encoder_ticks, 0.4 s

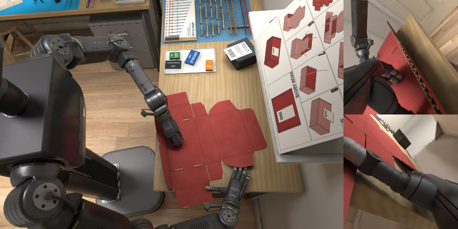R joints 33 27 -36 48 105 -45 -92, 587 -204 764, 25 24 -94, 49 80 34, 81, tips 102 1 27, 22 120 82, 4 128 87, -14 122 82, -33 101 73. L joints 32 41 -73 113 41 -43 -21, 383 38 815, 26 1 -96, -10 99 -2, 67, tips 12 1 105, 18 -79 105, 3 -79 106, -10 -79 102, -24 -80 90. Torso joints 783. Base. Camera 409 -300 1723, -2 44 -90, 98 -16 -10
2418,2358,1634,2594,3248,1537,1001,81,102,1,27,22,120,82,4,128,87,-14,122,82,-33,101,73,2417,2519,1215,3332,2513,1555,1810,67,12,1,105,18,-79,105,3,-79,106,-10,-79,102,-24,-80,90,783,0,0,2048

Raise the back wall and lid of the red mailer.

2422,2329,1606,2629,3207,1567,1045,81,102,1,27,22,120,82,4,128,87,-14,122,82,-33,102,73,2408,2516,1213,3314,2507,1570,1809,53,25,-10,105,18,-71,106,3,-79,106,-10,-80,102,-24,-80,90,782,0,0,2048
